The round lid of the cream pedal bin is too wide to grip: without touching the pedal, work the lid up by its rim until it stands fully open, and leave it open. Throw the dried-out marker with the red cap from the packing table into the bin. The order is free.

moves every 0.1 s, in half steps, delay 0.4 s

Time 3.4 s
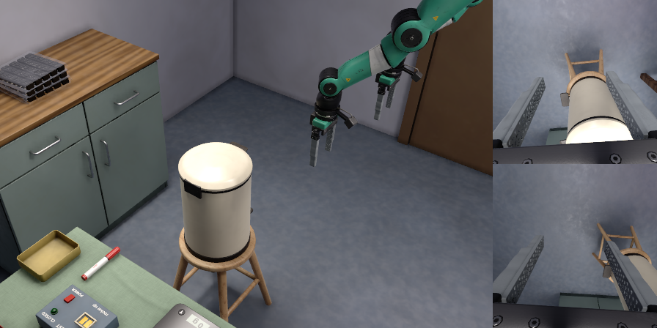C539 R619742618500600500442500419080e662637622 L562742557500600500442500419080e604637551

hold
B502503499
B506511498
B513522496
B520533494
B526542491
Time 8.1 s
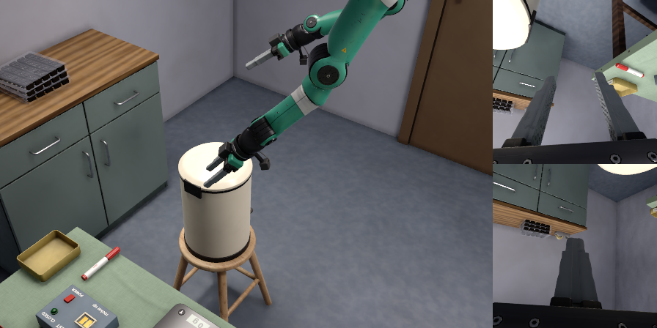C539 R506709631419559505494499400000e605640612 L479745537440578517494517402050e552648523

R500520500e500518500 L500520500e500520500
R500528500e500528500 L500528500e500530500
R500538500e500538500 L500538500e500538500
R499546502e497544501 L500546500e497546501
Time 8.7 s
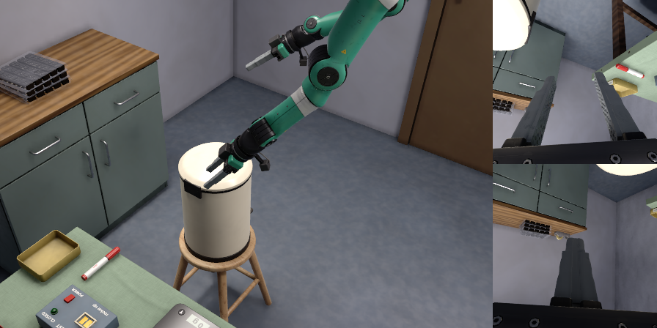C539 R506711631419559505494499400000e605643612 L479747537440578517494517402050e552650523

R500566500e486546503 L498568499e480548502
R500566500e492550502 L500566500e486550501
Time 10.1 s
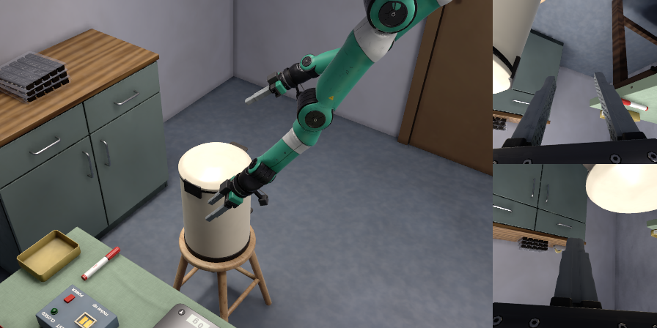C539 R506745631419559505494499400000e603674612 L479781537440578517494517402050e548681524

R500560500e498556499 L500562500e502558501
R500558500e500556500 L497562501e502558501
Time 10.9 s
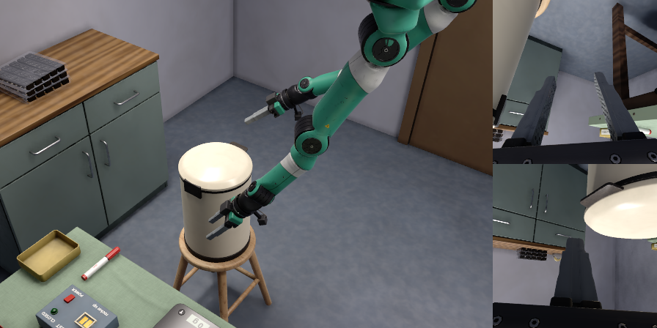C539 R506765631419559505494499400000e603694612 L479801537440578517494517402050e548701524

R500558500e500558500 L497560501e502558501
R500558500e501558498 L497562501e503558502
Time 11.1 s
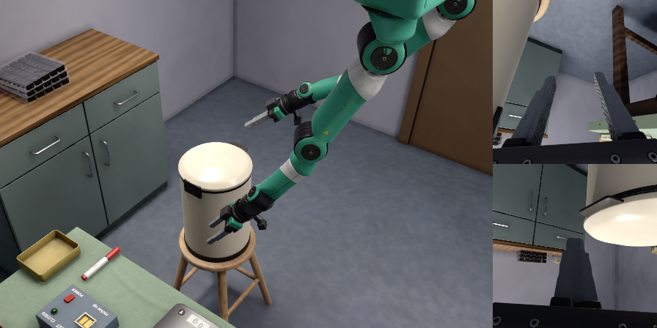C539 R506770631419559505494499400000e604700612 L479806537440578517494517402050e548706524

R500558500e503558499 L497560501e504558500
R500560500e500556500 L500562500e504558500
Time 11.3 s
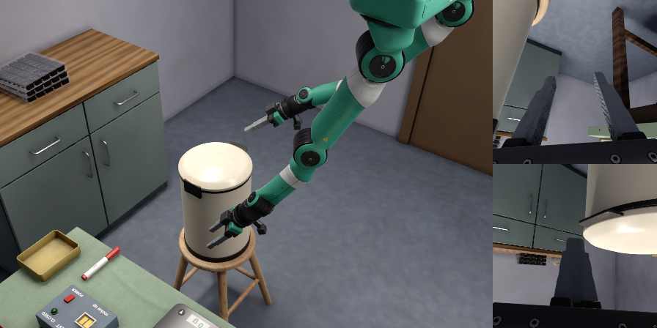C539 R506775631419559504494499400000e603704612 L479811537440578517494517402050e548711524

R500558500e501558498 L500560500e504560500
R500554500e507562497 L500556500e510562499
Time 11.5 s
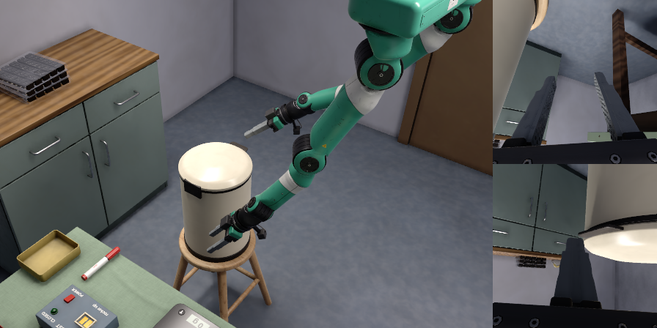C539 R506780631419559505494499400000e604709612 L479816537440578517494517402050e548716524

R500546500e515566495 L497548501e526568499
R500538500e512556495 L498538499e533562499
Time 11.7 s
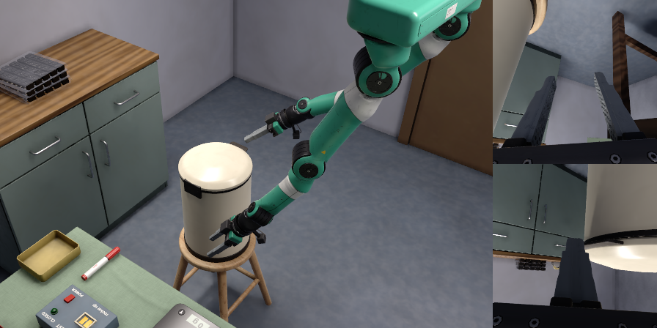C539 R506785631419559505494499400000e604715612 L479821537439578517494517402050e548721524

R503528499e509540496 L501528498e524544498
R502518501e504522498 L501518498e512524500
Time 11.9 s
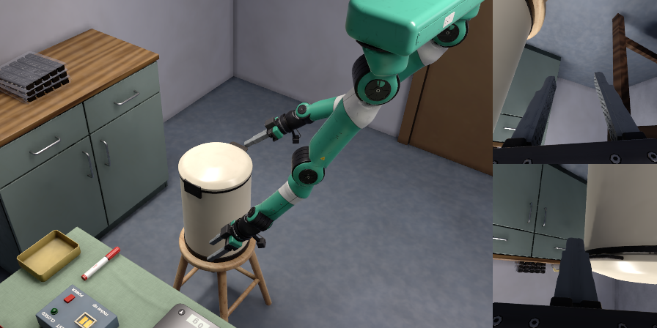C539 R506790631419559505494499400000e604720612 L479826537439578517494517402050e548727524

R500508500
hold
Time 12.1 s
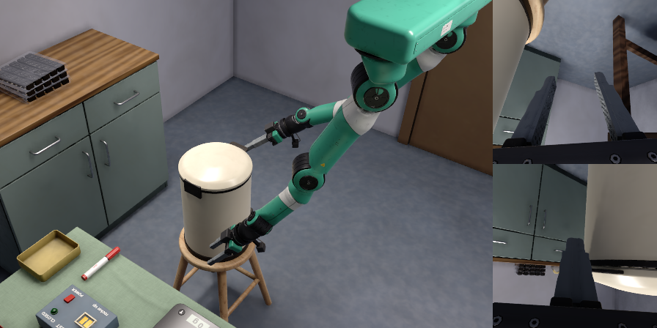C539 R506793631419559505494499400000e605725612 L479830537439578518494517402050e551732523

hold
R498500496 L499500497499498502500
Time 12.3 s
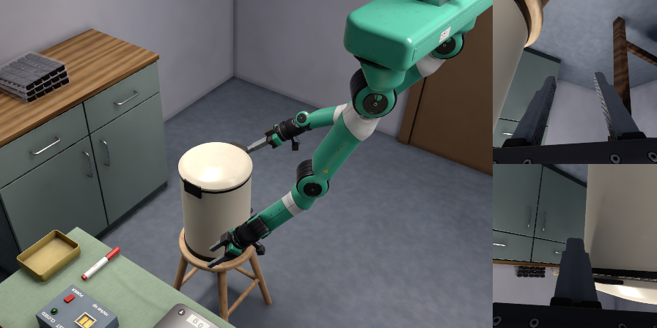C539 R506796631419559505494499400000e605727612 L479833537439578518494517402050e552735523

R486498477 L491492483499488506500
R472490460 L485486466499478513500
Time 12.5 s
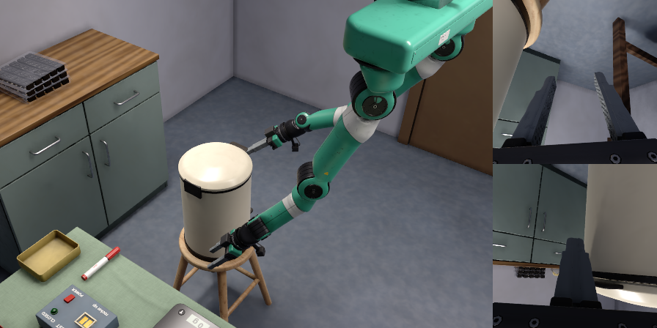C539 R506796632419559505494499400000e605728612 L479833537439578518494517402050e552735523

R470464457499498502500 L480478451499470518500
R480436467500498504500 L478474443498466520500
